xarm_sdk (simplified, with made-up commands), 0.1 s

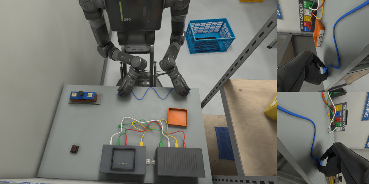R 345 -100 13, 4 -68 -73, 100 2 4, 5, tips 13 31 125, 16 58 126, 6 44 72, -10 41 64, -21 39 58. L 348 300 13, 4 68 -73, -100 0 -5, 5, tips 13 -32 124, 16 -58 125, 7 -44 72, -10 -40 64, -21 -39 57. Base. Camera 802 29 901, -46 -2 -89, 0 100 -3
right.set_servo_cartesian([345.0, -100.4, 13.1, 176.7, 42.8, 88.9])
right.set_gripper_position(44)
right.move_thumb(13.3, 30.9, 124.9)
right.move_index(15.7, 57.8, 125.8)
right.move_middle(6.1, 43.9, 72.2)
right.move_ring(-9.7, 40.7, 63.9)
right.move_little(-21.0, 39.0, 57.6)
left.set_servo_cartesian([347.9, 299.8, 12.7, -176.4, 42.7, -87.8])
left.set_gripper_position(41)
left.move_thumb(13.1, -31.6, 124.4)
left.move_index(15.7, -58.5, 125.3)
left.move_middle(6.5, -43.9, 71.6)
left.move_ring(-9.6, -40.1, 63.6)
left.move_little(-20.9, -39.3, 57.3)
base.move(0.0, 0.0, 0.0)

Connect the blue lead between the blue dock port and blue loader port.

right.set_servo_cartesian([345.0, -100.8, 15.8, 176.8, 42.8, 89.0])
right.set_gripper_position(0)
right.move_thumb(15.4, 44.5, 121.4)
right.move_index(17.8, 45.7, 121.6)
right.move_middle(6.0, 43.9, 69.3)
right.move_ring(-9.7, 40.7, 60.9)
right.move_little(-20.5, 39.9, 56.0)
left.set_servo_cartesian([348.1, 300.3, 15.7, -176.4, 42.7, -87.8])
left.set_gripper_position(0)
left.move_thumb(15.1, -40.1, 122.4)
left.move_index(16.8, -52.0, 123.3)
left.move_middle(6.6, -43.9, 68.6)
left.move_ring(-9.6, -40.1, 60.7)
left.move_little(-20.0, -39.3, 54.6)
